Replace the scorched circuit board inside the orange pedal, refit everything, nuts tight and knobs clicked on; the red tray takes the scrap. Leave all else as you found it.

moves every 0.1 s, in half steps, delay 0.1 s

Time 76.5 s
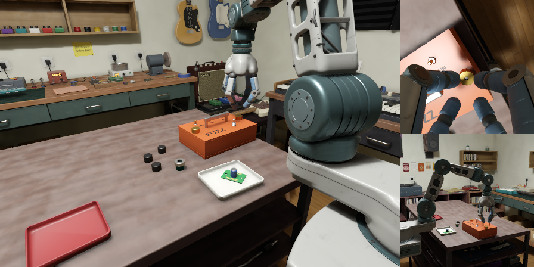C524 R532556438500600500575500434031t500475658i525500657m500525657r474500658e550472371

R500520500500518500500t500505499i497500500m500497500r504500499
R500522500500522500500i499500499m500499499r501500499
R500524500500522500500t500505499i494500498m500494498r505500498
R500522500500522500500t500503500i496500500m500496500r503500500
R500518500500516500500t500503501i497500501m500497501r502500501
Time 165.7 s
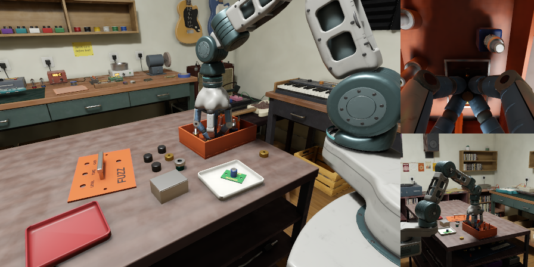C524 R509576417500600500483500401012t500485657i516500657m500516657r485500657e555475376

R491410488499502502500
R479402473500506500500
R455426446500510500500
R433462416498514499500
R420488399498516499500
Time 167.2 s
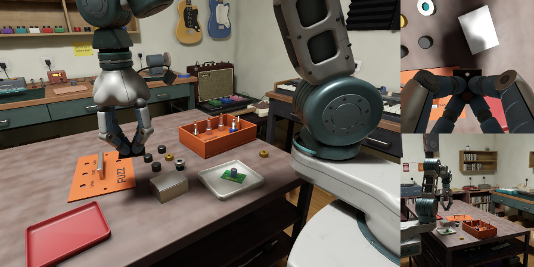C524 R460555356501600500448500414012t500485657i516500657m500516657r485500657e532472351

R421504398499516502500
R424514401499518502500
R427532408500516500500
R442564429500512500500
R463590453499508502500
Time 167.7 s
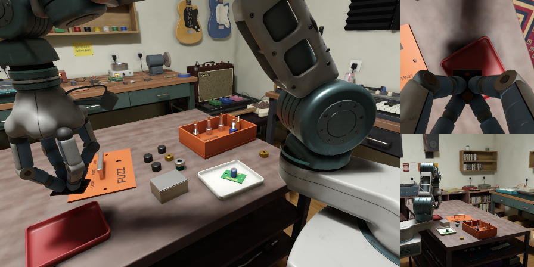C524 R440559331501600500436501423012t500485657i516500657m500516657r485500657e512479338

R483586481
R496564495
R500536500
R502514501
hold
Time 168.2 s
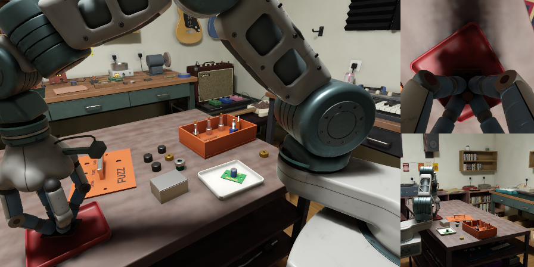C524 R437575326500600500434500425012t500485657i516500657m500516657r485500657e504485334

hold
hold
R500512500
R502524501
R502526501
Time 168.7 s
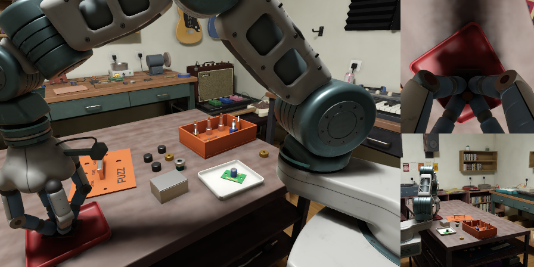C524 R437576327500600500434500425012t500485657i516500657m500516657r485500657e504485334

R502520501
R500510500
hold
R500502500
hold
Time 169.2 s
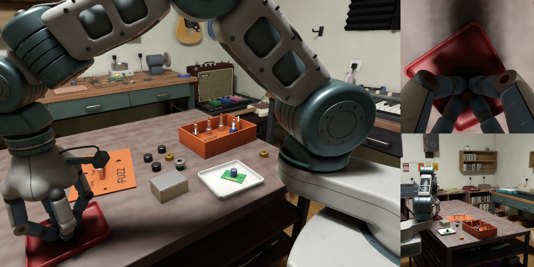C524 R437580327500600500434500425012t500485657i516500657m500516657r485500657e503486334

hold
Rt500504498i492500496m500492496r507500496
Rt500500499i501500500m500501500r501500500
Rt500498500i502500500m500502500r498500500
Rt500496500i504500500m500504500r496500500
Rt500495500i505500500m500505500r494500500
Rt500495500
hold
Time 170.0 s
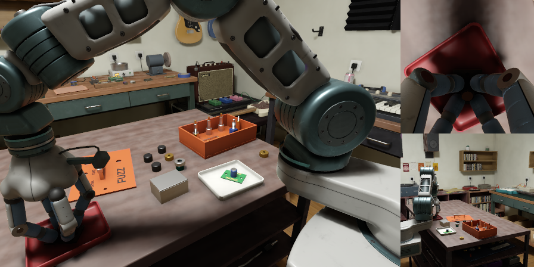C524 R437580327500600500434500425019t500481657i519500657m500519657r481500657e503486334

hold
R500500500
hold
R502486501500502500500
R503460502
